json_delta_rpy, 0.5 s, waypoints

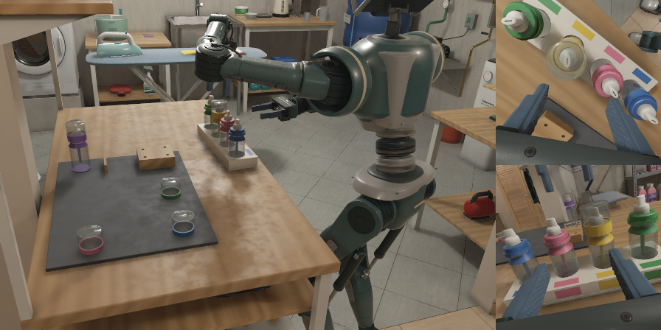R 422 104 125, 38 92 -8, 92 -39 -1, 70. L 486 240 213, 1 0 -100, -100 -2 -1, 68. Base. Camera -602 1170 639, 64 -63 -44, -69 -72 3

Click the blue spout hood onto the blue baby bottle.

{"right": {"position": {"x": 0.1, "y": 0.7, "z": 0.1}, "rotation": {"roll": -0.1, "pitch": 0.0, "yaw": 0.0}}, "left": {"position": {"x": -121.8, "y": 146.1, "z": -46.6}, "rotation": {"roll": 0.0, "pitch": 0.2, "yaw": 0.0}}}
